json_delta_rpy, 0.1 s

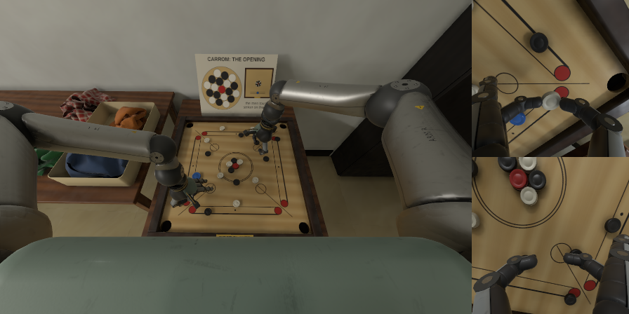R 589 -104 50, 0 15 -99, 94 33 5, 37, tips 0 -28 129, 23 99 132, 0 27 131, -23 101 130. L 333 187 44, 1 -1 -100, -63 77 -1, 24, tips 0 22 129, 23 -88 141, 0 -19 130, -23 -88 141. Base. Head 0 57. Camera 125 1 678, 54 0 -84, 0 -100 0

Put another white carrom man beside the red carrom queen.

{"right": {"position": {"x": 16.0, "y": -22.1, "z": -1.9}, "rotation": {"roll": -0.2, "pitch": 0.5, "yaw": 0.0}}, "left": {"position": {"x": 14.3, "y": -21.5, "z": 0.1}, "rotation": {"roll": -0.2, "pitch": -0.1, "yaw": 0.0}, "grip": 0.07}}
